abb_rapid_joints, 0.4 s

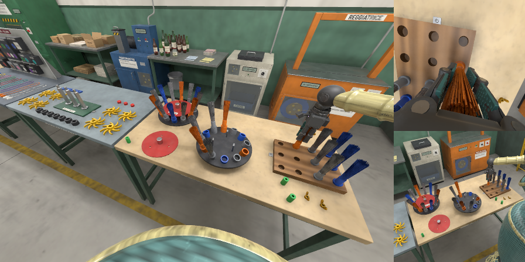R joints 113 51 59 93 104 77 -39, 802 -353 111, 0 0 -100, 97 -24 0, 26. Torso joints 622. Base. Camera 131 23 628, 72 21 -67, 28 -96 0
MoveAbsJ [113.2,50.6,58.9,92.7,104.2,77.0,-39.5], vmax, fine, tool0;
g_MoveTo 25.9;
Set_torso [622.0];
Set_base [0.0,0.0,0.0];

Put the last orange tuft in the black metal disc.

MoveAbsJ [116.6,51.1,60.1,94.4,106.3,79.4,-38.5], vmax, fine, tool0;
g_MoveTo 16.0;
Set_base [0.2,0.0,0.0];
